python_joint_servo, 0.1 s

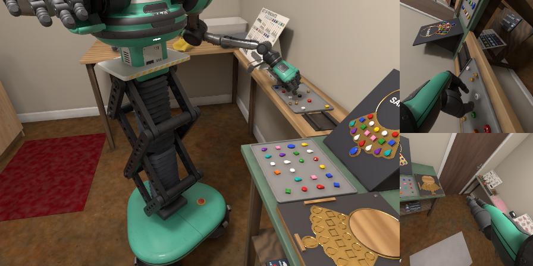R joints 66 111 -33 127 103 -76 25, 342 -377 1263, 0 0 -100, 100 0 0, 30, tips 55 104 74, 27 143 97, 5 153 102, -18 145 97, -40 123 85. L joints -39 24 33 115 44 -40 -53, 306 502 843, 20 47 -86, -92 39 -1, 12, tips 15 -28 125, 15 -66 126, 6 -43 74, -10 -40 66, -21 -39 60. Torso joints 352. Base. Camera 799 -507 1334, -62 57 -55, 70 72 -4
right.servo_j([1.153, 1.932, -0.581, 2.212, 1.790, -1.320, 0.431])
right.gripper.move(0.030)
right.move_thumb(0.055, 0.104, 0.074)
right.move_index(0.027, 0.143, 0.097)
right.move_middle(0.005, 0.153, 0.102)
right.move_ring(-0.018, 0.145, 0.097)
right.move_little(-0.040, 0.123, 0.085)
left.servo_j([-0.679, 0.412, 0.571, 1.999, 0.762, -0.694, -0.923])
left.gripper.move(0.012)
left.move_thumb(0.015, -0.028, 0.125)
left.move_index(0.015, -0.066, 0.126)
left.move_middle(0.006, -0.043, 0.074)
left.move_ring(-0.010, -0.040, 0.066)
left.move_little(-0.021, -0.039, 0.060)
torso.move(0.352)
base.move(0.000, 0.000, 0.000)

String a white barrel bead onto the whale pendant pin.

right.servo_j([1.154, 1.934, -0.582, 2.212, 1.791, -1.319, 0.430])
right.gripper.move(0.029)
right.move_middle(0.005, 0.153, 0.101)
right.move_ring(-0.018, 0.144, 0.098)
left.servo_j([-0.670, 0.455, 0.587, 1.979, 0.840, -0.760, -0.899])
left.move_thumb(0.015, -0.027, 0.125)
left.move_index(0.015, -0.067, 0.126)
left.move_ring(-0.010, -0.040, 0.065)
base.move(0.000, 0.000, -0.001)
